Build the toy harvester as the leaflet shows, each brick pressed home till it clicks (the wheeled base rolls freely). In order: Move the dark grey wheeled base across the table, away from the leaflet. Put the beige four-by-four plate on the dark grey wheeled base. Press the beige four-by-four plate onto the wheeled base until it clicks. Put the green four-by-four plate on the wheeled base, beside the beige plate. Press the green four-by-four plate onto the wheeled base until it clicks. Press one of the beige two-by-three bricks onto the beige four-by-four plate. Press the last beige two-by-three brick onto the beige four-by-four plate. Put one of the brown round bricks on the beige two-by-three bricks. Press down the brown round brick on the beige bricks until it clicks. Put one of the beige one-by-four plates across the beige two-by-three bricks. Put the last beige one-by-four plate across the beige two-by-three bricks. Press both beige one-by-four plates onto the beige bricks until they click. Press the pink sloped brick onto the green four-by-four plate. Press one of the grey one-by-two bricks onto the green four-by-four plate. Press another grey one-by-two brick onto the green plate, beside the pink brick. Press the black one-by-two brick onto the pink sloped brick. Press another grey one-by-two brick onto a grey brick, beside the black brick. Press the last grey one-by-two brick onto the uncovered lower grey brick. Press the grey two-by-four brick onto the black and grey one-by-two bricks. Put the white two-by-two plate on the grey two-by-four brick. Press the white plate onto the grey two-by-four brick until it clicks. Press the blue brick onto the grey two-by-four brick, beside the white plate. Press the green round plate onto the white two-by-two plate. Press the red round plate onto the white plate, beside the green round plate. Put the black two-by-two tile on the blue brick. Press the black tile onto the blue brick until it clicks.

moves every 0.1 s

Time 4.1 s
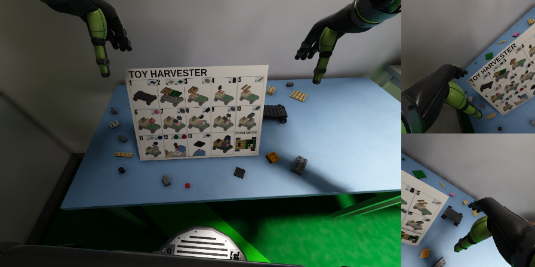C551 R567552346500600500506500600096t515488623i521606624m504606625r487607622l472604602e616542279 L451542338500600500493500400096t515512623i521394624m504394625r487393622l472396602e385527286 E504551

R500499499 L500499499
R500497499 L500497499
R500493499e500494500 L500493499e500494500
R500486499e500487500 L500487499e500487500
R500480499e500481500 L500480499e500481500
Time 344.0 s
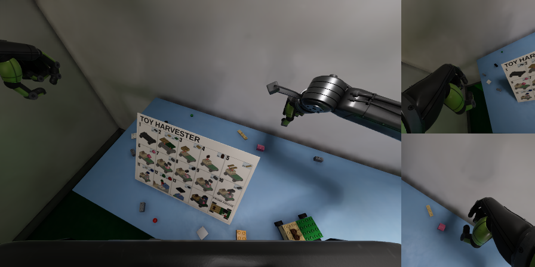C554 R571610344500600500543501590011t518528607i518566608m507543574r490540566l478539559e622560274 L408561325500600500483500402012t517472606i517434607m506456574r490460566l479461559e365553249 E500554

R485547516501521499500
R484546516500521500500
R484547516500520500500
R484547517501519500500
R485547516501517499500e463526523
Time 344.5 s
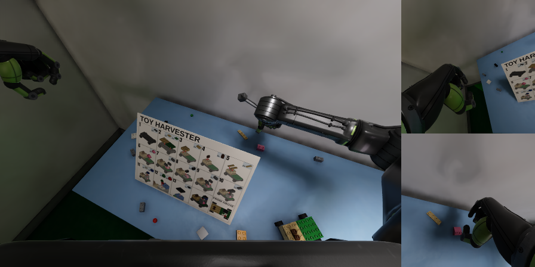C554 R562636354500600500574500568011t518528607i518566608m507543574r490540566l478539559e605575290 L408561325500600500483500402012t517472606i517434607m506456574r490460566l479461559e366553249 E500554

R485546516500515500500e463524519
R487542514501512500500e465523514
R490537511501509500500e469520509
R494529507e478514505
R497520503
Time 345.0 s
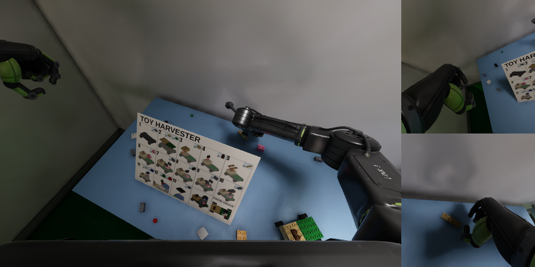C554 R556657361500600500585500552011t518528607i518566608m507543574r490540566l478539559e588586297 L408561325501600500483500402012t517472606i517434607m506456574r490460566l479461559e366553249 E500554

R500509501
hold
hold
R500499499500501500500
hold
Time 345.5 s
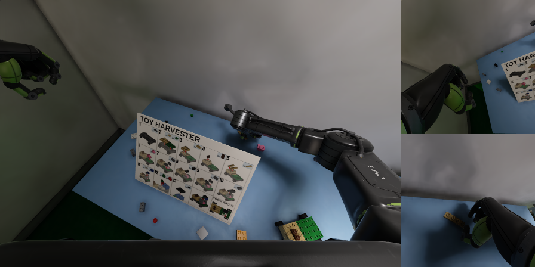C554 R555660361500600500586500552011t518528607i518566608m507543574r490540566l478539559e586587297 L408561325501600500483500402012t517472606i517434607m506456574r490460566l479461559e366553249 E500554

hold
hold
hold
R500501498
R499504498
R499509498
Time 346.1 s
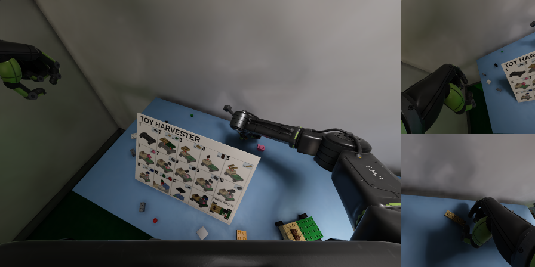C554 R555661361500600500586500551011t518528607i518566608m507543574r490540566l478539559e586588297 L408561325501600500483500402012t517472606i517434607m506456574r490460566l479461559e366553249 E500554

R500513499
R500512499
R500509499
R501506499
R501504499
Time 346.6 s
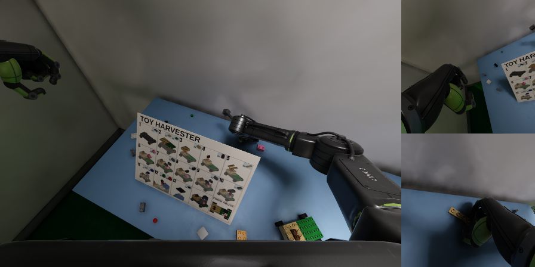C554 R555667361500600500586500552011t518528606i518565607m507543574r490540566l478539559e583590296 L408561325501600500483500402012t517472606i517434607m506456574r490460566l479461559e366553249 E500554

R501502499
Ri499500501
R501501499
hold
Ri499501501
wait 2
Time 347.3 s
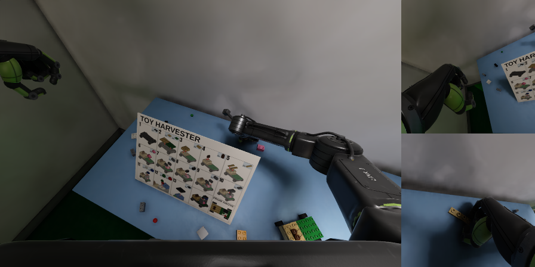C554 R555667361500600500586500551011t517528606i518565607m507543574r490540566l478539559e583591297 L408561325501600500483500402012t517472606i517434607m506456574r490460566l479461559e366553249 E500554

R501497499t500505500i500496501
R501495499
R501495499i501495500
Rt500502500i501494500
R501498499i501495500
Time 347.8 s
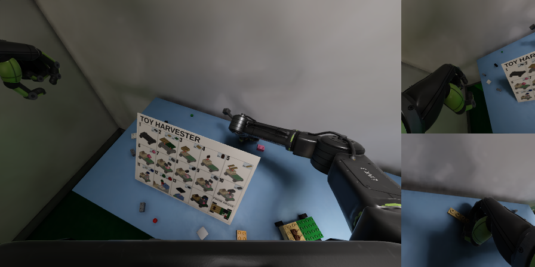C554 R555666361500600500586500551003t517533607i518560609m507543574r490540566l478539559e584590296 L408561325501600500483500402012t517472606i517434607m506456574r490460566l479461559e366553249 E500554

Rt500498500i500497500
Rt500501498i500497497m500500499
Rt501506496i501494495m500500497r500500497l501500498
Rt502510495i502492495
Rt501509495m500500497r500500497l501500497
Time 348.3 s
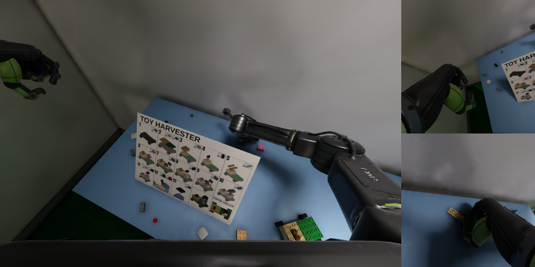C554 R555666361500600500586500551003t518533606i519559608m507544572r490540563l479539557e584590296 L408561325501600500483500402012t517472606i517434607m506456574r490460566l479461559e366553249 E500554

Rt501510495i502490495m500500497r500500497
Rt500510495i501489495m500500497l500500498
Rm500500497r500500497l500500498
hold
R501497499i502489494m500500497r500501497l500501498
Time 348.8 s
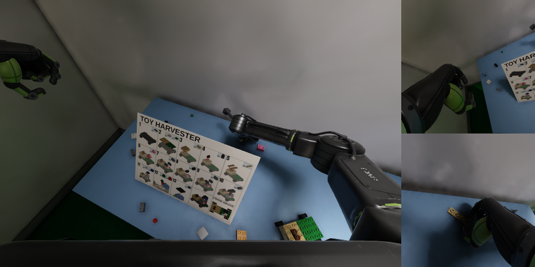C554 R555666361500600500586500552003t518533607i518559609m507544567r490540560l479540554e584590296 L408561325501600500483500402012t517472606i517434607m506456574r490460566l479461559e366553249 E500554

R502488498
R504477496500499500500m500500497r500501498l500501498
R508464492500495500500
R512455487500491500500m500501498r500501498l500501498
R516450484500488500500e538472489
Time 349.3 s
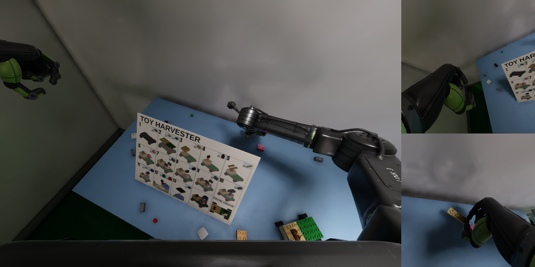C554 R558649357500600501580499559004t518533607i518559609m507544564r490541557l478541552e594584294 L408561325501600500483500402012t517472606i517434607m506456574r490460566l479461559e366553249 E500554

R517450482500486501500e539470485
R517450482499483501500m500501499r499502499e538470481
R517450482499481500500e536471477
R517450482499481500500e534471473
R517450482500480500500e532471469
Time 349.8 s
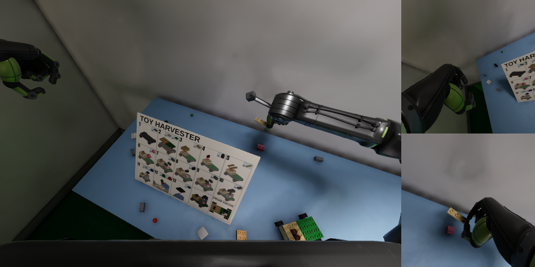C554 R567622348500600500557500582004t518533607i518559609m507545563r490543556l478542551e614568283 L408561325501600500483500402012t517472606i517434607m506456574r490460566l479461559e366553249 E500554

R517450482500479500500
R517450482499479501500
R517450482499479501500
R517450482500479500500
R517450482500479500500
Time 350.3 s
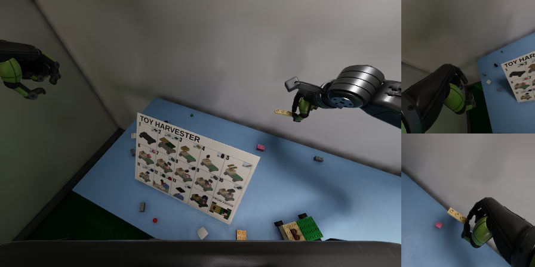C554 R576595338500600501521499598004t518533607i518559609m507545563r490543556l478542551e627555264 L408561325501600500483500402012t517472606i517434607m506456574r490460566l479461559e365553249 E500554

R517450481499480500500
R517450482499482501500
R517450482500483501500
R516452483500485500500
R515456484500488500500
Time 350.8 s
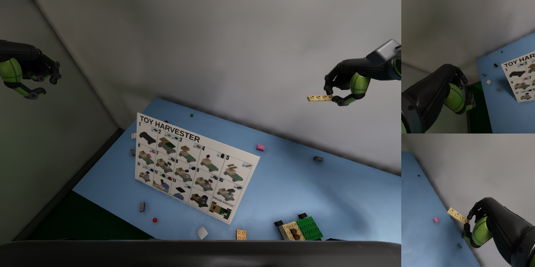C554 R585569329500600501490499599004t518533607i518559609m507545563r490543556l478542551e631549249 L408561326501600500483500402012t517472606i517434607m506456574r490460566l479461559e365553250 E500554

R512464487499491500500
R509474490499494500500
R505486494
R502495497500499500500
R500499499
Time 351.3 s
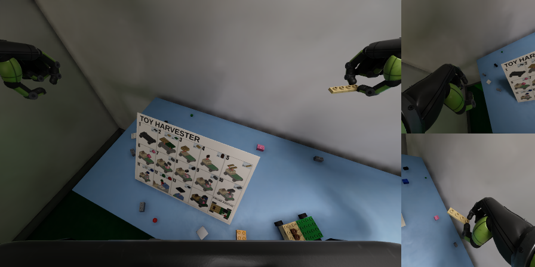C554 R588560326500600500482500598004t518533607i518559609m507545563r490543556l478542551e632547247 L408561326501600500483500402012t517472606i517434607m506456574r490460566l479461559e365553250 E500554

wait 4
R499499500
hold
hold
hold
B498502497
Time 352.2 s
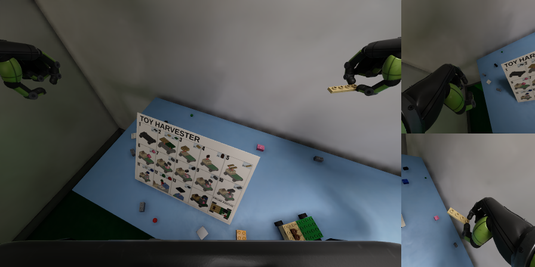C554 R588560326500600500482500598004t518533607i518559609m507545563r490543556l478542551e631547247 L408561325500600500483500402012t517472606i517434607m506456574r490460566l479461559e365553249 E500554

B490508486
R499499497 B479517471
B470525457
B462532447
Rt499510495i502489493 B456538439
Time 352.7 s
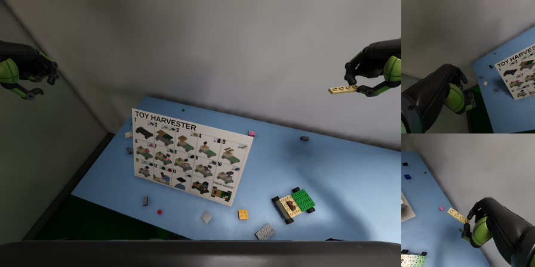C554 R587560325500600500482500598004t518533607i518559609m507545563r490543556l478542551e632547251 L407561324500600500483500401012t517472606i517434607m506456574r490460566l479461559e365552247 E500554

B453541434
B453541433
B456539436
B460535442
B467529452
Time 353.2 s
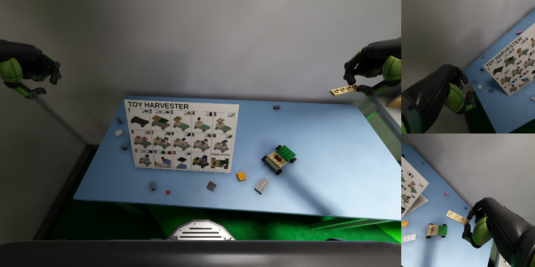C554 R588560326500600501482499598004t516533607i518558608m507545563r490543556l478542551e633547252 L408561326501600500483500402012t517472606i517434607m506456574r490460566l479461559e367553250 E500554

B475521464
B485512479
hold
hold
hold
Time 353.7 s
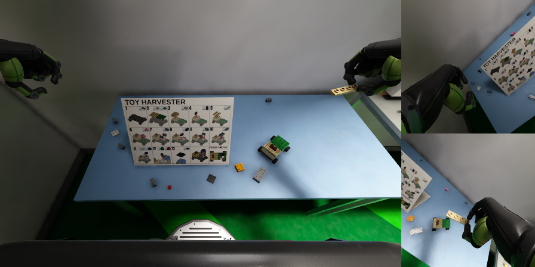C554 R588560326500600500482500598004t516533607i518558608m507545563r490543556l478542551e632547247 L409561326501600500483500402012t517472606i517434607m506456574r490460566l479461559e366553250 E500554

hold
hold
hold
R499498498
hold
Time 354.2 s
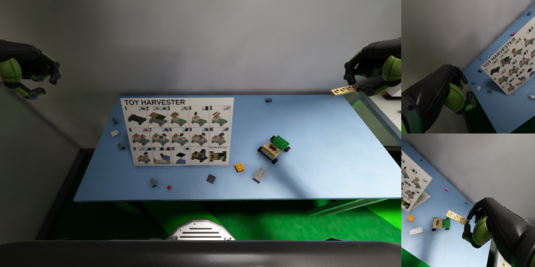C554 R588560326500600500482500598004t516533607i518558608m507545563r490543556l478542551e632547247 L408561326501600500483500402012t517472606i517434607m506456574r490460566l479461559e366553250 E500554

hold
hold
R500509500500502500500
R499521501500505500500
R499535503500510500500
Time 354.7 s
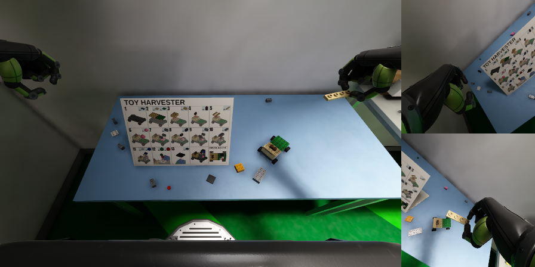C554 R588567327500600500487500599004t516533607i518558608m507545563r490543556l478542551e632548246 L408561326501600500483500402012t517472606i517434607m506456574r490460566l479461559e365553250 E500554

R499545505500514500500
R499551506501518500500t502511494i502490494
R499552506501521500500
R499552506500522500500
R498551506500523500500
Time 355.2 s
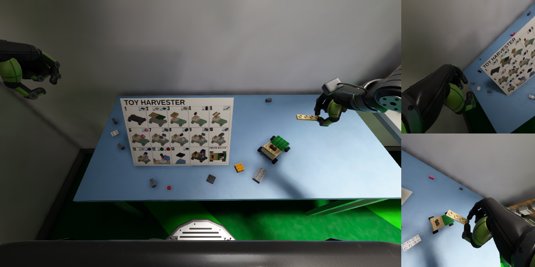C554 R587595331499600500523500597004t517532607i518558608m507545563r490543556l478542551e632551247 L408561326500600500483500402012t517472606i517434607m506456574r490460566l479461559e365553250 E500554

R498552506500524499500
R499552506501524499500
R499552506501524499500e491519529
R499551506500523500500e488519531
R499551506500521500500
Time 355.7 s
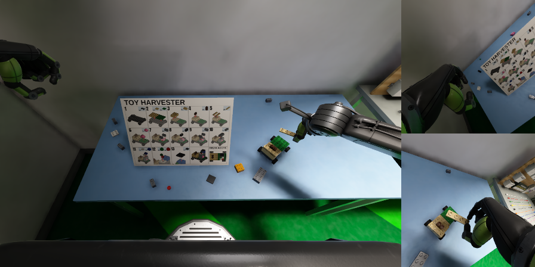C554 R586620334500600500559500581004t517532607i518558608m507545563r490543556l478542551e627560261 L408561325500600500483500402012t517472606i517434607m506456574r490460566l479461559e365553249 E500554

R499551505500519500500
R499547504501515499500
R499541504501511499500
R500530502500506500500
R500520501
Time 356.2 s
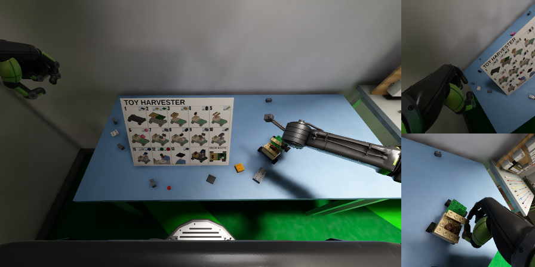C554 R586645337500600500577500564004t517532607i518558608m507545563r490543556l478542551e621572270 L408561325501600500483500402012t517472606i517434607m506456574r490460566l479461559e365553249 E500554

R500509499
R500502499
hold
hold
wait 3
R499500498501503505500
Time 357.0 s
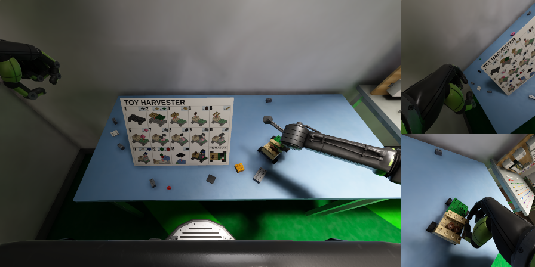C554 R586647337500600500577500564004t517532607i518558608m507545563r490543556l478542551e620574271 L408561325501600500483500402012t517472606i517434607m506456574r490460566l479461559e365553249 E500554

R499502497501504510500
R499504497500504510500
R500504497500503508500
R499502498
Rt502511493i502490496
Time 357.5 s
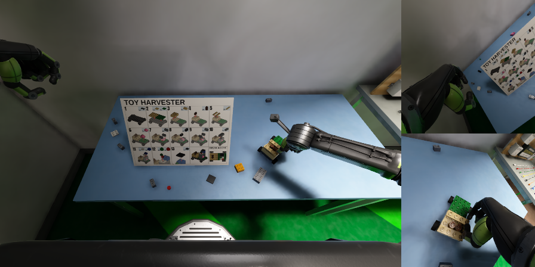C554 R585649336486599501580511559004t517532607i518558608m507545563r490543556l478542551e622573268 L408561325501600500483500402012t517472606i517434607m506456574r490460566l479461559e365553249 E500554

R500500499
hold
hold
Ri502489493
hold
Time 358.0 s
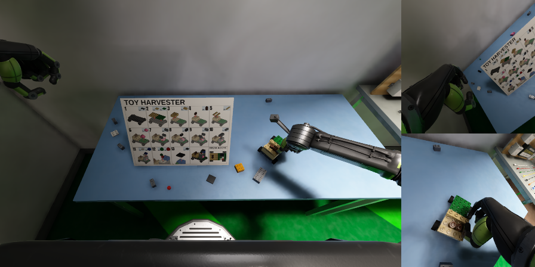C554 R585649336486599501580511559003t518534606i519559610m507545563r490543556l478542551e622573268 L408561325501600500483500402012t517472606i517434607m506456574r490460566l479461559e365553249 E500554

hold
R499498499502499497500
R499497498505499494500t501508496i501488492
R499498497508498491500
R498498497509498490500e497504503
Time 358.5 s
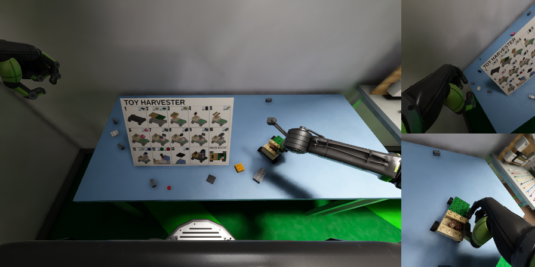C554 R585648336494600507579501561003t518534605i520559610m507545563r490543556l478542551e621574268 L408561325501600500483500402012t517472606i517434607m506456574r490460566l479461559e365553249 E500554

R498499497508498491500
R499500498505498494500
R500501498502499497500
R500500499501500499500
hold
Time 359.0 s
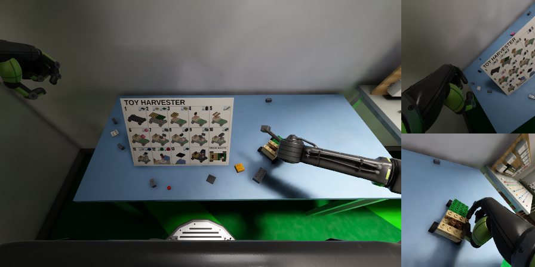C554 R584649335503599515577488562003t518534606i520559610m507545563r490543556l478542551e620576269 L408561325501600500483500402012t517472606i517434607m506456574r490460566l479461559e365553249 E500554

hold
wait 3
R505494501
R513490504
R526495510t501508497i500488491
R537503515
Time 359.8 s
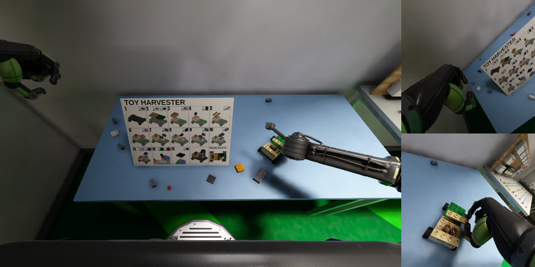C554 R590647338503599515577488562003t518534606i519559610m507545563r490543556l478542551e622574267 L408561325501600500483500402012t517472606i517434607m506456574r490460566l479461559e366553249 E500554

R543509517500500499500
R544512518500500498500
R544513518t501511493i502491495e501497500
R544513517501500498500e500498502
R544513517i501494498
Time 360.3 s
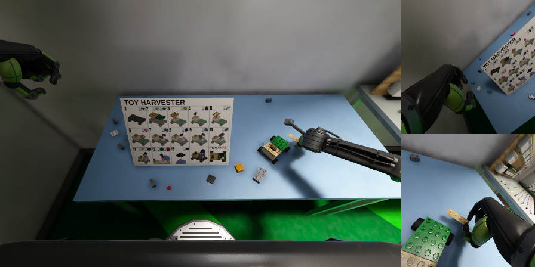C554 R613653348505599515577486562004t519531609i519556605m507545563r490543556l478542551e623572265 L408561325501600500483500402012t517472606i517434607m506456574r490460566l479461559e365553249 E500554

R542514516501500498500
R538514514
R530514512500500499500t500513492i501493498
R520513508
R510511504
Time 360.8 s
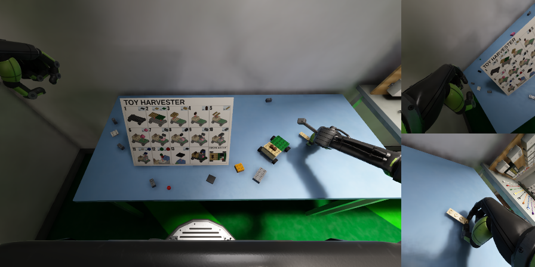C554 R631661355507599515577485562004t519532608i518558608m507545563r490543556l478542551e620576269 L408561325500600500483500402012t517472606i517434607m506456574r490460566l479461559e365553249 E500554

R504506501
Rt500511493i502490494
hold
hold
hold
R500500499
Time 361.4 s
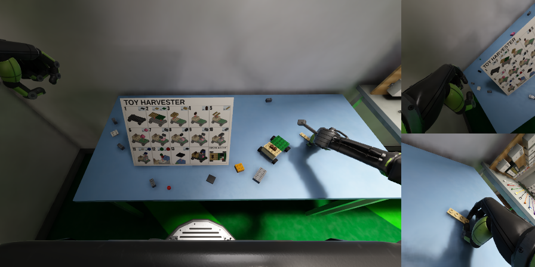C554 R633663356507599515577485562004t519533607i518558609m507545563r490543556l478542551e619577270 L408561325500600500483500402012t517472606i517434607m506456574r490460566l479461559e365553249 E500554

R499502499
R499503499
R500504499501500499500
R500504500
R500504500
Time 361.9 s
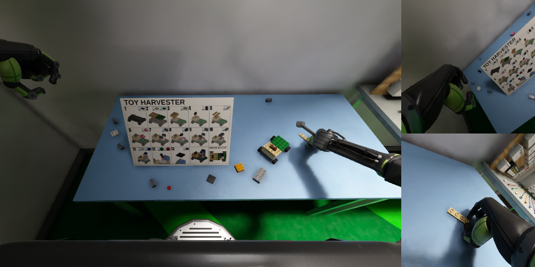C554 R633665356508598516577483562004t519533606i518559609m507545563r490543556l478542551e619578270 L408561325501600500483500402012t517472606i517434607m506456574r490460566l479461559e365553249 E500554

R500499499
Rt499509496
hold
hold
hold
